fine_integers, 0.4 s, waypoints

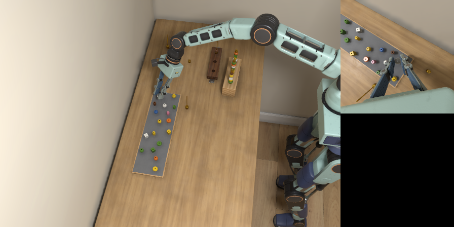R 771 -41 55, 30 31 -90, 72 -69 1, 21. Base. Camera 483 1000 1468, 13 -55 -83, -98 -18 -3
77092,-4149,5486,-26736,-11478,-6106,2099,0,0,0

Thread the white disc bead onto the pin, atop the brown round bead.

74243,-8170,8015,-28477,-7994,-6419,1868,2,1,0
